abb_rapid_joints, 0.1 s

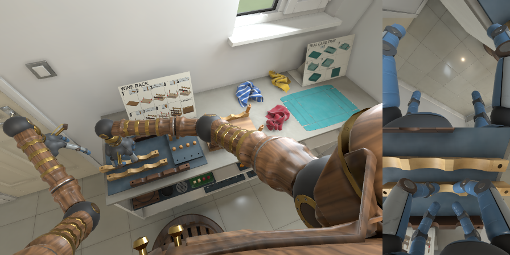R joints 0 49 -80 77 48 -89 28, 572 190 77, 0 0 -100, 70 72 0, 45, tips 0 -32 179, 33 0 179, 0 32 179, -33 0 179. L joints 17 22 8 91 -3 -113 64, 638 480 125, 0 0 -100, 0 -100 0, 195, tips 0 110 179, 110 0 179, 0 -110 179, -110 0 179. Torso joints 549. Base. Head -18 56. Camera 105 -19 942, 53 -17 -83, -30 -95 0
T_ROB_R: MoveAbsJ [-0.2,49.0,-80.0,76.8,47.9,-88.6,27.8], vmax, fine, tool0;
T_ROB_R: g_MoveTo 44.6;
T_ROB_R: Set_thumb [0.0,-32.1,178.7];
T_ROB_R: Set_index [32.5,-0.1,179.2];
T_ROB_R: Set_middle [-0.1,32.1,179.0];
T_ROB_R: Set_ring [-32.7,-0.2,179.2];
T_ROB_L: MoveAbsJ [17.2,22.1,8.0,91.0,-3.3,-112.7,64.1], vmax, fine, tool0;
T_ROB_L: g_MoveTo 195.4;
T_ROB_L: Set_thumb [0.0,109.8,178.8];
T_ROB_L: Set_index [109.7,0.0,178.9];
T_ROB_L: Set_middle [0.0,-109.7,178.8];
T_ROB_L: Set_ring [-109.8,0.0,178.8];
Set_torso [549.4];
Set_base [0.0,0.0,0.0];
Set_head [-17.6,56.1];

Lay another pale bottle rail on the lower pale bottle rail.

T_ROB_R: MoveAbsJ [-0.5,49.1,-79.8,76.3,48.1,-88.6,27.7], vmax, fine, tool0;
T_ROB_R: g_MoveTo 44.7;
T_ROB_R: Set_index [32.8,-0.2,178.9];
T_ROB_R: Set_middle [-0.1,32.4,178.4];
T_ROB_R: Set_ring [-33.4,-0.2,178.9];
T_ROB_L: MoveAbsJ [17.2,22.2,8.0,90.9,-3.3,-112.7,64.0], vmax, fine, tool0;
Set_base [-0.1,0.0,0.0];
